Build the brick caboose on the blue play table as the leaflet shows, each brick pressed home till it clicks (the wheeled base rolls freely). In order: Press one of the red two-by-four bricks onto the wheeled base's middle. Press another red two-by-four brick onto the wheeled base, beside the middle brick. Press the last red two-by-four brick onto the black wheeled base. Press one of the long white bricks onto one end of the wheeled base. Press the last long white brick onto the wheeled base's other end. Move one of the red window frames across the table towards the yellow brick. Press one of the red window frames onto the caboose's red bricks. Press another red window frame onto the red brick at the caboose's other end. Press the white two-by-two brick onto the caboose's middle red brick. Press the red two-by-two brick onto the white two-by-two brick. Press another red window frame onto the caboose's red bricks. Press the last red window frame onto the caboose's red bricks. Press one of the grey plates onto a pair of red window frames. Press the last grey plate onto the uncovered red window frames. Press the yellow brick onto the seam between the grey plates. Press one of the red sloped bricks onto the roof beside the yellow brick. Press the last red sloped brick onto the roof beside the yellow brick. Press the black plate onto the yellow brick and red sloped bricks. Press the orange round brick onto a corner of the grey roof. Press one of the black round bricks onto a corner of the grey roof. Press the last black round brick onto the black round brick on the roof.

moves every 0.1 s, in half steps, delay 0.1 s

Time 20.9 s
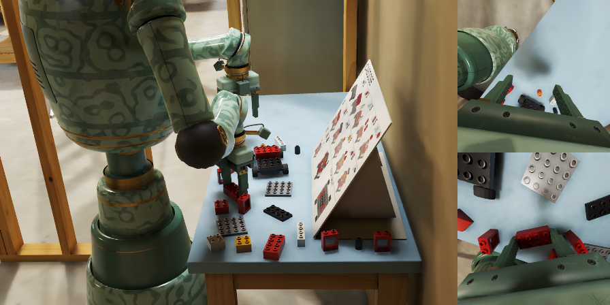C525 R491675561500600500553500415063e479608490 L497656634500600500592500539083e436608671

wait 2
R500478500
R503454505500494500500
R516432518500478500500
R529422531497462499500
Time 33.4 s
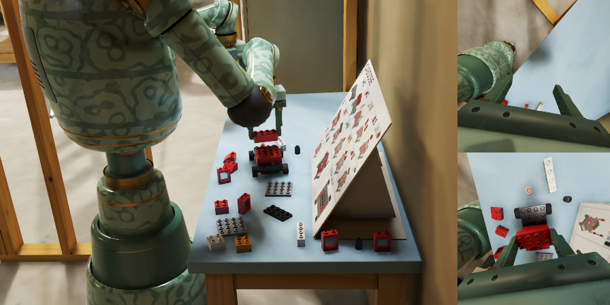C525 R512657606500600499600501508063e502606535 L490641665500600500592500539083e424597692

R500530512
R500530500502502499500
R500524493
R500514488
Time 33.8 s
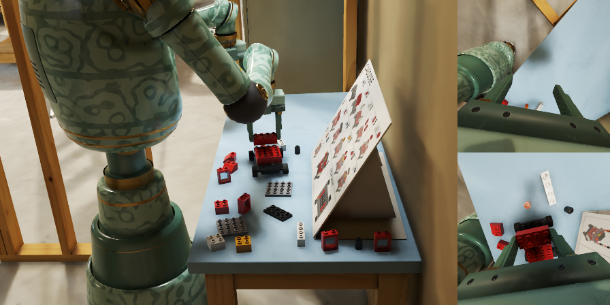C525 R513663608500600499600500505063e500607537 L490641665500600500592500539083e424597692

R499508491
hold
hold
R499498498
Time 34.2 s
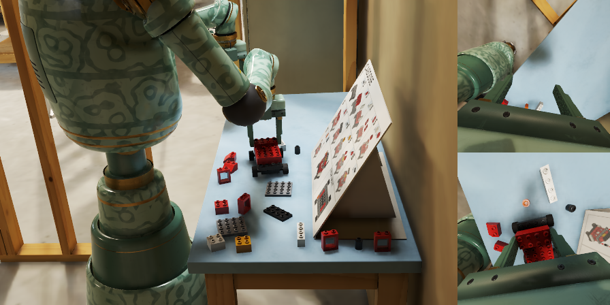C525 R512664606500600499600500506063e500607536 L490641665500600500592500539083e424597692

hold
hold
R501502497
R501506497
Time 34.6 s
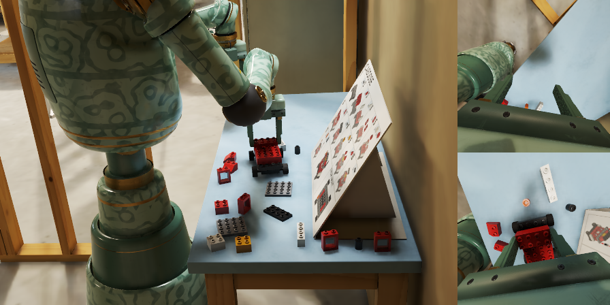C525 R513665606500600499600500505063e500607535 L490641665500600500592500539083e424597692

R501506497
R501504497
R501504497
R499504498
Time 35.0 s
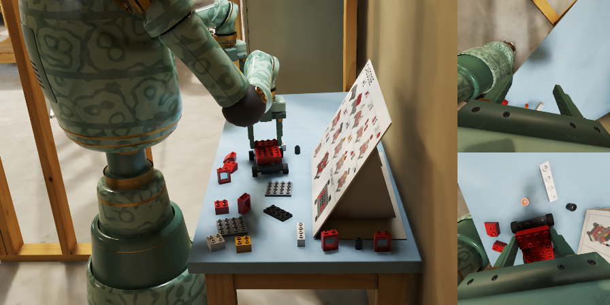C525 R513666605500600499600500506063e500608535 L490641665500600500592500539083e424597692

R502504499
R502506499
R502514499
R501524497
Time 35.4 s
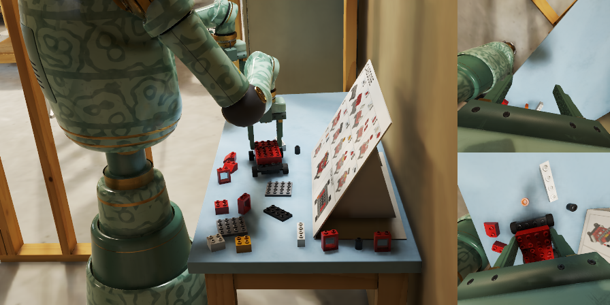C525 R513666606500600500600500506063e500608535 L490641665500600500592500539083e424597692

R500528496500500500500
hold
R500510496
R500500496
